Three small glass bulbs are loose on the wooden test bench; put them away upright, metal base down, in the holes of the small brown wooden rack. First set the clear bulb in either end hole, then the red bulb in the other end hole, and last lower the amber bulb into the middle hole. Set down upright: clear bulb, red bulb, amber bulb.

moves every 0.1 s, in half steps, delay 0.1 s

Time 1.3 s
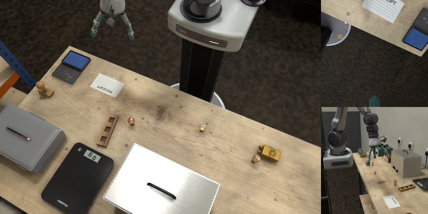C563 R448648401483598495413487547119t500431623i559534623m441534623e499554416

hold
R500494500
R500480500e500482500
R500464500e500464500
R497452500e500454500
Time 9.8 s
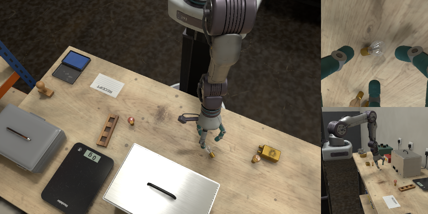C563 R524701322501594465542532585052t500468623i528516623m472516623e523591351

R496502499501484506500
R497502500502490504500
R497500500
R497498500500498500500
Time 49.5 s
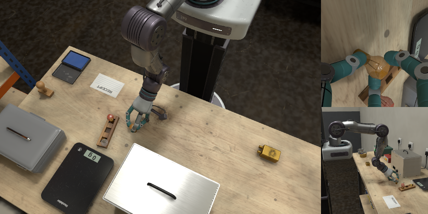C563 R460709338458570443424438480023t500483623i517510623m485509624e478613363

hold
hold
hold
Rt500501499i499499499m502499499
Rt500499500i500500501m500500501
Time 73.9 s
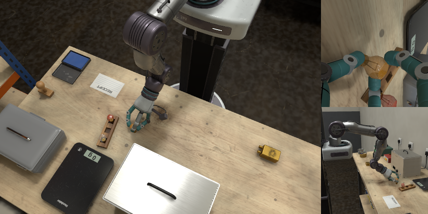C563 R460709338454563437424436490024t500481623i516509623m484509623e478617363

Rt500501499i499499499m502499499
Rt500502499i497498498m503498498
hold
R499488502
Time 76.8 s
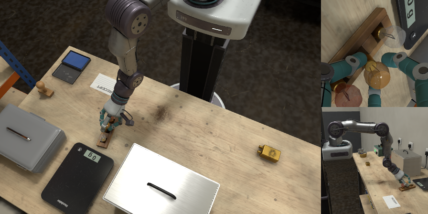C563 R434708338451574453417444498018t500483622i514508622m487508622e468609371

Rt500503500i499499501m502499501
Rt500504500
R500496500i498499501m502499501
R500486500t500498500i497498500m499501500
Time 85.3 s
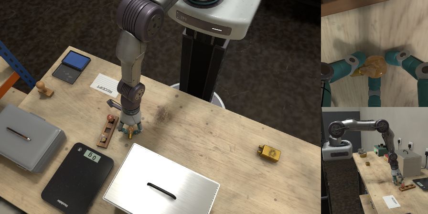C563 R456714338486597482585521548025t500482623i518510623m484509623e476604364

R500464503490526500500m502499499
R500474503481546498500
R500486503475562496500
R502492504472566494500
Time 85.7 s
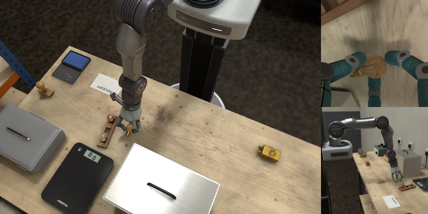C563 R456708338481595476595524518025t500482623i518510623m483510623e477599365

R500494503469568491500
R500494503467568490500
R500494503467566487500
R502494504465564486500
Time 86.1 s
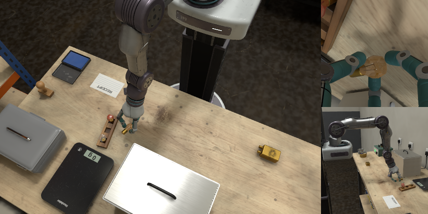C563 R456707338473590465593515467025t500482623i518510623m483510623e477599365

R502496504464564485500
R502496504463562482500
R500496503462562481500
R500496503459560478500
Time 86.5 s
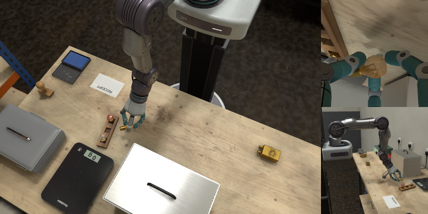C563 R456706338466583456570491429025t500482623i518510623m484510623e477601364

R500496503457558477500
R502496504458556475500
R502494504457556474500
R502496504454554472500
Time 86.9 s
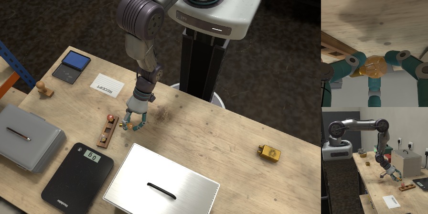C563 R456705338459575447532458415025t500482623i518510623m484510623e476605364

R502496501454552472500
R502496501453550469500
R500496503452548468500
R502496504450546466500
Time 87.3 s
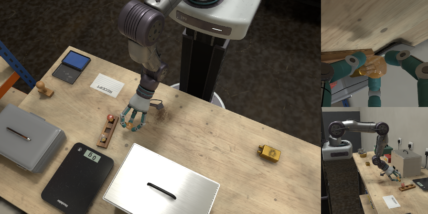C563 R457704338454565439491429431025t500482623i518510623m484510623e477611364

R502496504449544465500
R502496501450542464500
R502496501448540462500
R503496502447538461500
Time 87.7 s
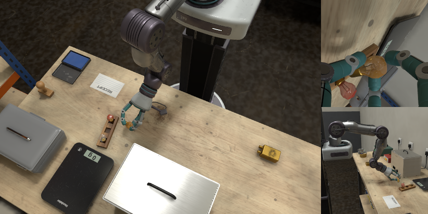C563 R457703338449553433455417468025t500482623i518510623m484510623e477617364

R504500505447536461500
R502502504447532461500
R502504504451528465500
R503504502460520469500
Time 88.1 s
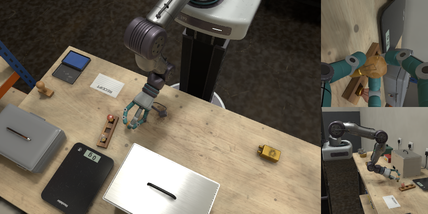C563 R457703338445541427431428511025t500482623i518510623m484510623e478625365

R502504501470514477500
R499504502478510483500
R500502503484508488500
R500502503489506491500
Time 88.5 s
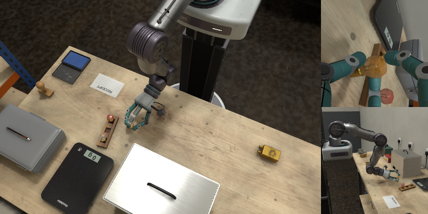C563 R458704338444536425424442529025t500482623i518510623m484510623e479629366

R500502503492504494500
R499500502492504494500
R499500502492504494500
R499500502492504494500
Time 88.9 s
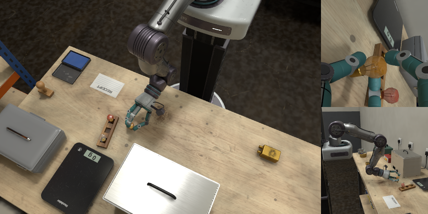C563 R458704338444534425422447535025t500482623i518510623m484510623e479630366

R500500503494502495500
hold
R499500502
hold
hold
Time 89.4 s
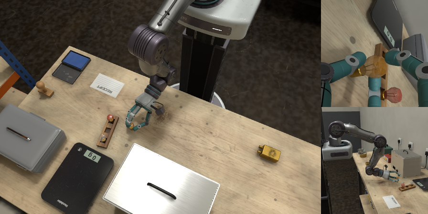C563 R458704338443533425422450537025t500482623i518510623m484510623e479631366

hold
R500506503496500505500
R500514503494500508500
R500514503494500508500
R500508503496500505500
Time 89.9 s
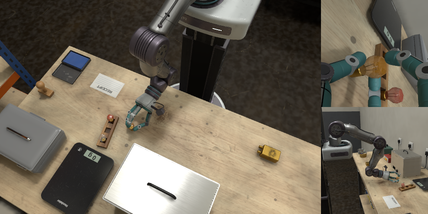C563 R458706338443529423423448538025t500482623i518510623m484510623e480635368

R500506503498500503500
R500508503498500503500
R499510502
R499510502
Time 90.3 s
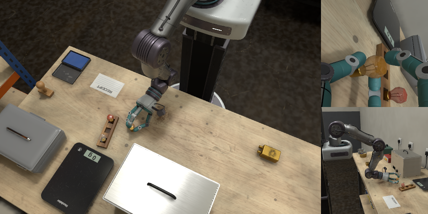C563 R458708338442526423425447539025t500482623i518510623m484510623e481638369

R500508503
hold
R499500502
hold
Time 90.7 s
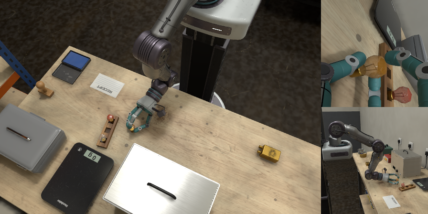C563 R458709338442526423425447539025t500482623i518510623m484510623e481639369

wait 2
Rt500501500i498499499m501500500
Rt500501500i499500500
Rt500498500i502501500m498501500
Rt500496500i504502500m496502500
Rt500488500i510506500m490506500
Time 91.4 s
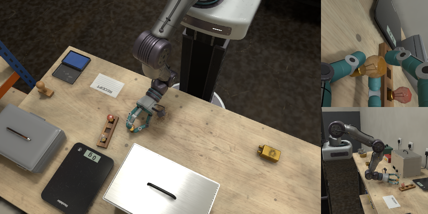C563 R458709338442526423425447539027t500481623i518511623m483510623e481639369

Ri507504500m492505500
hold
Ri502501500
hold
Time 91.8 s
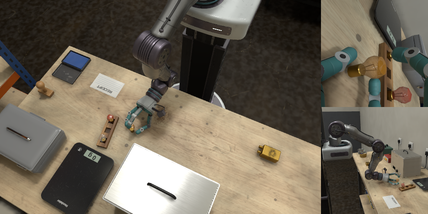C563 R458709338442526423425447539047t500470623i526515623m474515623e481639369

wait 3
R502498507
R509494515
R518490526
R524488534
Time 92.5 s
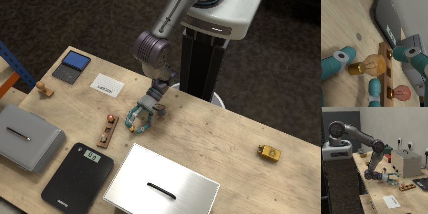C563 R459708340442526423425447539047t500469623i526515623m474515623e481639369

R527484536504498501500
R524478531514496501500
R518474522524494501500
R511474511532490502500
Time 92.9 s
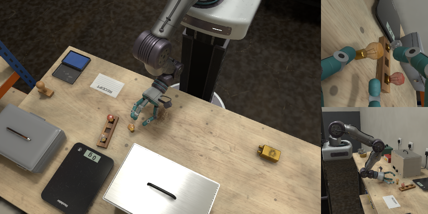C563 R465705347443531424424444534047t500469623i526515623m474515623e480635367

R508476503537488501500
R506476499537488501500
R504478498536486500500
R505478496534484501500
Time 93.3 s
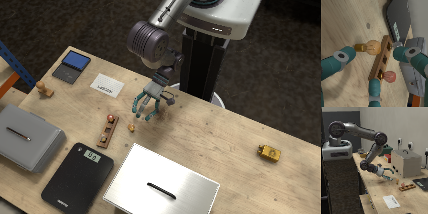C563 R467700347449550430423438512047t500469623i526515623m474515623e479620363

R508482496530484500500
R510492497523486500500
R507500498516490499500
R504502498511494499500
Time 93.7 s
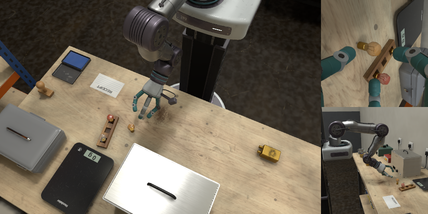C563 R469698346456563436423437491047t500469623i526515623m474515623e480610362

R501502498
hold
hold
R500500503
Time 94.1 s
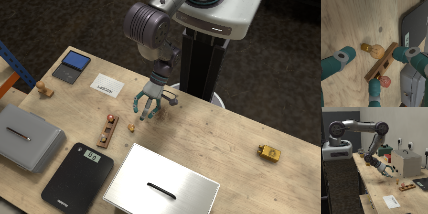C563 R469699346458566438422438488047t500469623i526515623m474515623e480609362

hold
R487508497500502500500t500503500i498499500m502499500
R465522486500506500500t500504499i497498499m503498499
R450534476500508500500t500502500i498499500m501499500
R448542472500506500500t500503499i496498499m503498499
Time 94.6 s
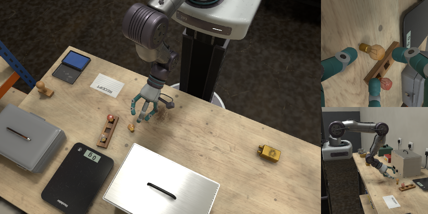C563 R463703343456566439422438490042t500472623i524514623m476514622e478611363

R460540474500504500500i499499500m501499500
R475528480t500503500i498499500m502499500
R487516490t500499501i501501501m499501501
Rt500501500i498499500m502499500
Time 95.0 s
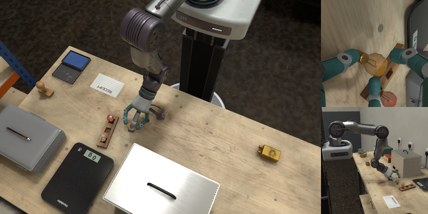C563 R457709338454566440422438492039t500475623i523513623m477513622e477615364

Rt500499500i501500500m500500501
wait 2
Rt500505500i496498500m504497500
Rt500505500i496498500
Rm505497499
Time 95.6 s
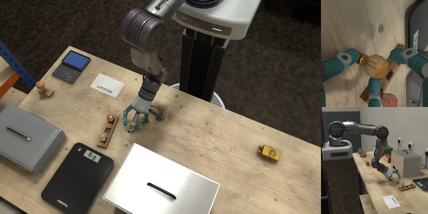C563 R457709338454566440422438492036t500476623i522513623m479512623e477615364

Rt500505500i496498500m505497500
Rt500505500i496498500
Rm504498500
Rt500505500i496498500m504497500
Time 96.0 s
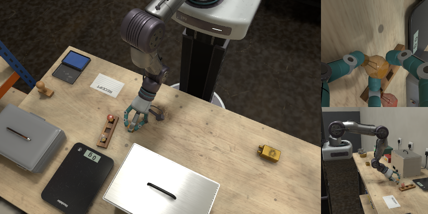C563 R457709338454566440422438492025t500482623i517510623m483510623e477615364

Rt500499500i496498500m501500500
Rt500501499i499499499m502499499
Rt500503499i497498499m504498498
R498484503i498499499
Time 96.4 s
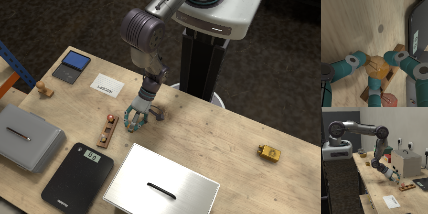C563 R457709338454566440422438492023t500482623i516509623m484509624e477615364

R496460502500502500500t500503499
R474442500502506497500
R439442501508512493500i498499499
R414456499512516491500
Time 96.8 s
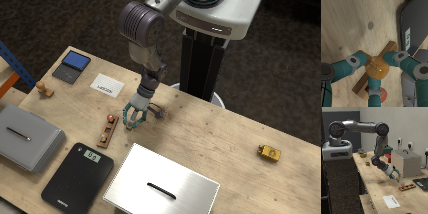C563 R454701338454567442421439493022t500483623i516509623m484509623e474604366

R406476500511518489500
R420492501509514492500
R446506501506510495500
R472510504
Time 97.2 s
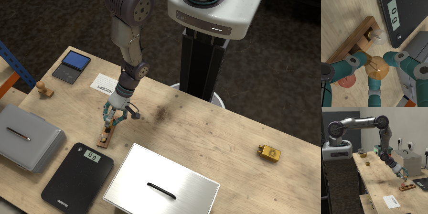C563 R437697338452574452417445497022t500483623i516509623m484509623e469598371

hold
R498500503
hold
hold
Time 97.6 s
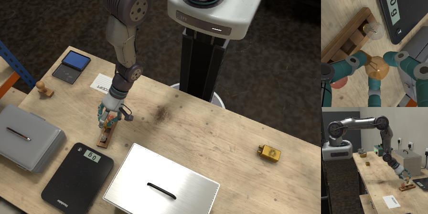C563 R435698338452575454416445498022t500483623i516509623m484509623e469599372

R500512500
R501524498499498502500
R501526498
R500520500
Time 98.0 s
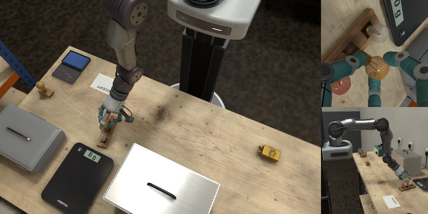C563 R435702338452574453417445498022t500483623i516509623m484509623e469603371

R499516502
R500516503
R500514503
R500512503
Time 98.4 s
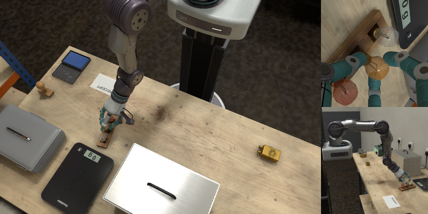C563 R434706338452574453417445498022t500483623i516509623m484509623e469606371

hold
hold
hold
R499502502
R499506502m503497498
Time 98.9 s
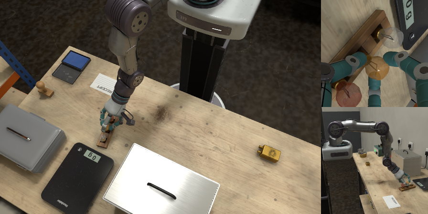C563 R435707338452574453417445498022t500483623i516509623m484509623e469608371

R500508503i499499499m503497498
R502506501m503497498
Rm503497499
hold
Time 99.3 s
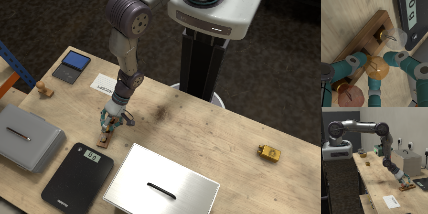C563 R435708338452574453417445498022t500483623i516509622m485509623e469609371

hold
R499498502t500501499i499500500m501498499
R502494501t500499500i500500501m500500499
R505490504t500498500i502501500m498501500
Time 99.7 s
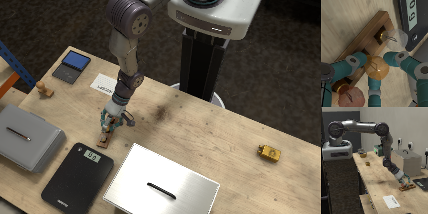C563 R435708338452574453417445498023t500482623i516509622m484509623e469609371

R508484509t500496500i504502500m496502500
R513476515t500493500i506503500m494503500
R518464522i504502500
R529452528500498500500
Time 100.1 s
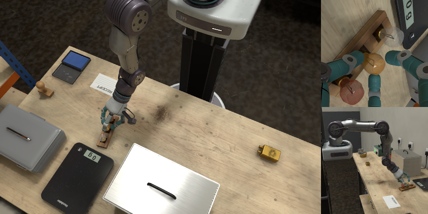C563 R437704340452574453417445498032t500477623i520511623m480511623e469603371

R540440531t500499500i501501500
R550428526500494500500
R554424522500492500500
R549438515500492500500
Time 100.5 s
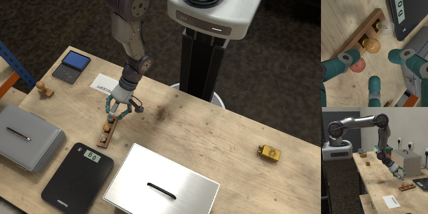C563 R446691345453574452417445495037t500475623i521512623m478513623e472589371

R535456510
R516476505
hold
R500500500
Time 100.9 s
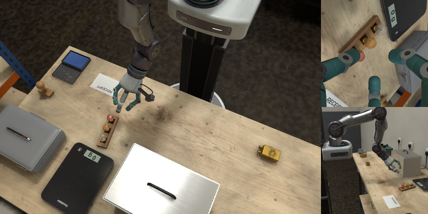C563 R452683346455574450417445493037t500475623i522512623m478513623e475584371

hold
R500500503500500500500
hold
R503494502t500488500i511506500m489506500
R509486505500498500500t500476500i521512500m479512500
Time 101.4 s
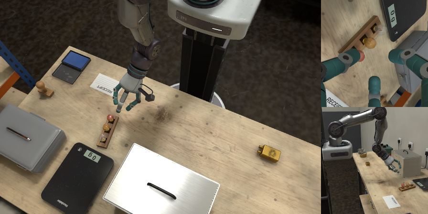C563 R452683346455574450417445493037t500475623i522512623m478513623e475583371

R514480505t500466500i530517500m470517500
R514480505500496500500t500468500i530517500m470517500
R512488504i522512499
R506494502
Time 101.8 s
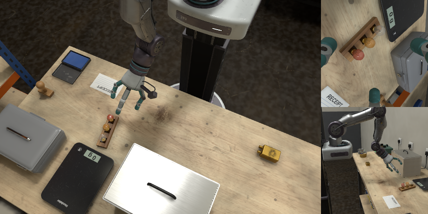C563 R455680347456574450417445491108t500439624i552530624m447530624e477580371

Rt500495499
hold
hold
hold
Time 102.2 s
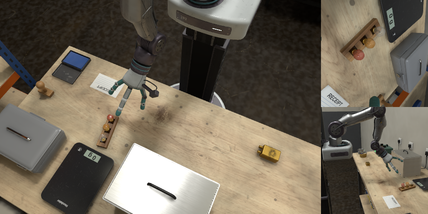C563 R455679347456574450417445491119t500431623i559534623m441534623e477580371

hold
hold
hold
hold
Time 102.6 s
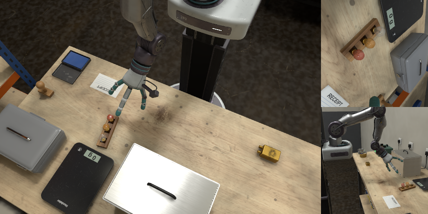C563 R455679347456574450417445491119t500431623i559534623m441534623e477580371

hold
hold
hold
hold
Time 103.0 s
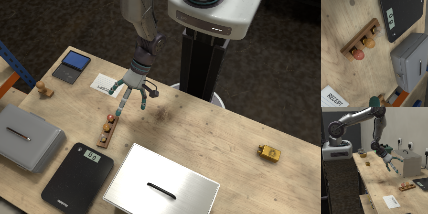C563 R455679347456574450417445491119t500431623i559534623m441534623e477580371

done
